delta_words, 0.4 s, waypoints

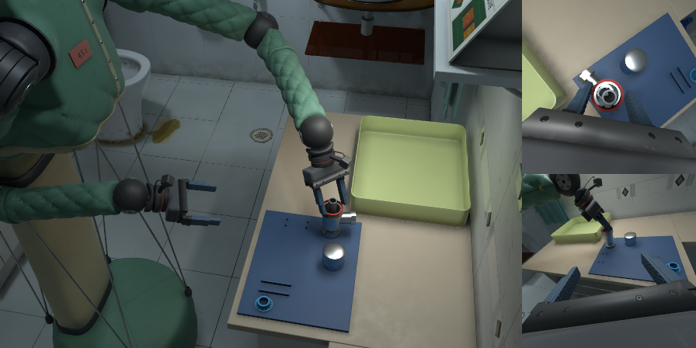R -157 1085 1044, 94 31 13, 14 0 -99, 110. L 156 1148 1092, 22 89 -39, -87 0 -50, 58. Camera 2050, -2 69 73, 100 3 0

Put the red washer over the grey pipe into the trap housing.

R right 0 L right 1 down 12 close 2
